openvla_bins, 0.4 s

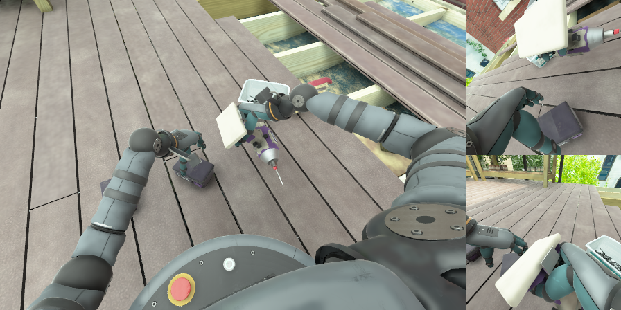R 5 -56 615, -46 73 51, -50 -68 53, 20, tips 22 18 125, 21 58 123, 5 48 111, -12 53 114, -32 59 112. L -122 10 646, 0 56 83, -43 75 -51, 96, tips 15 8 124, 21 -102 125, 4 -102 125, -13 -103 122, -28 -102 104. Head -25 56. Camera 652, 0 -56 -83

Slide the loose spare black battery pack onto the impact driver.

128 128 128 128 128 128 14 128 128 128 128 128 128 128 128 128 128 128 128 128 128 128 126 148 154 128 131 134 255 128 128 128 128 128 128 128 128 128 128 128 128 128 128 128 128 128
